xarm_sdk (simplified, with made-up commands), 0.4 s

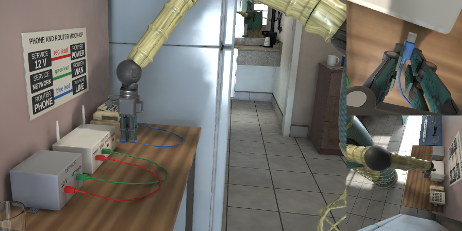R 777 -370 63, 2 -1 -100, -21 -98 1, 15. Base. Camera 703 844 490, -7 -96 -28, -100 6 2
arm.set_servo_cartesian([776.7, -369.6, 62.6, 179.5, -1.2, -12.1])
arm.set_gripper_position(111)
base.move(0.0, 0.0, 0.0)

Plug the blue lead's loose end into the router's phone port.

arm.set_servo_cartesian([791.5, -371.4, 62.1, 179.6, -1.7, -12.1])
arm.set_gripper_position(0)
